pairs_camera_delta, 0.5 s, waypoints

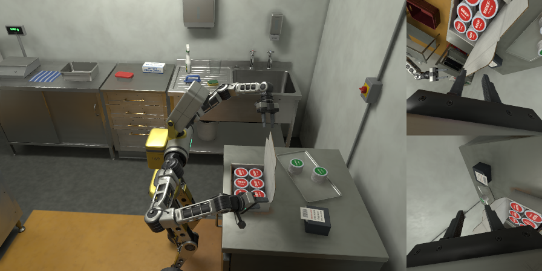R 250 290 1314, 83 10 55, -50 60 63, 48. L 349 -53 1632, 3 99 -13, 96 1 29, 36. Base. Camera 1308, 0 -81 -59

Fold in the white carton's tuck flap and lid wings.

R: position x=+101 y=-65 z=+53 rotation rx=-17.0 ry=-31.3 rz=+6.3 | L: position x=+19 y=+19 z=+19 rotation rx=-6.6 ry=+20.1 rz=+1.3 | base forward=+0 left=+0 turn_left=+0.0
